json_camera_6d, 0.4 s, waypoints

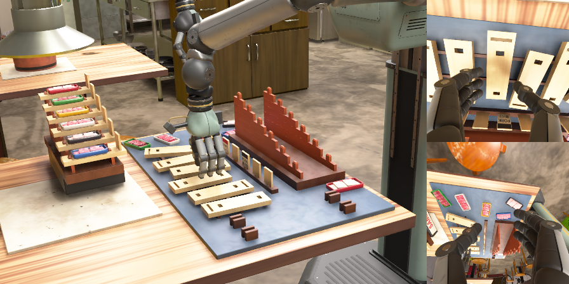R -55 -263 1791, 20 97 14, 81 -24 53, 58, tips 0 -39 145, 23 37 147, 0 37 147, -23 37 147. L -23 57 1412, 5 93 35, -41 -30 86, 54, tips 0 37 144, 23 -35 146, 0 -35 147, -23 -35 146. Base. Camera 616, -5 -93 -35
{"right": {"position": [-0.055, -0.263, 1.791], "rotation": [-0.551, -0.001, 0.835, 0.810, -0.244, 0.534], "gripper": 0.058, "thumb": [0.000, -0.039, 0.145], "index": [0.023, 0.037, 0.147], "middle": [0.000, 0.037, 0.147], "ring": [-0.023, 0.037, 0.147]}, "left": {"position": [-0.023, 0.057, 1.412], "rotation": [-0.912, 0.190, -0.364, -0.408, -0.303, 0.861], "gripper": 0.054, "thumb": [0.000, 0.037, 0.144], "index": [0.023, -0.035, 0.146], "middle": [0.000, -0.035, 0.147], "ring": [-0.023, -0.035, 0.146]}, "base": [0.000, 0.000, 0.000]}

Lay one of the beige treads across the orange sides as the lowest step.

{"right": {"position": [-0.055, -0.263, 1.791], "rotation": [-0.551, -0.001, 0.835, 0.810, -0.245, 0.533], "gripper": 0.058, "thumb": [0.000, -0.039, 0.145], "index": [0.023, 0.036, 0.146], "middle": [0.000, 0.036, 0.146], "ring": [-0.023, 0.036, 0.146]}, "left": {"position": [-0.022, 0.086, 1.422], "rotation": [-0.914, 0.188, -0.359, -0.402, -0.311, 0.861], "gripper": 0.054, "thumb": [0.000, 0.036, 0.145], "index": [0.023, -0.035, 0.146], "middle": [0.000, -0.035, 0.146], "ring": [-0.023, -0.035, 0.146]}, "base": [0.000, 0.000, 0.000]}
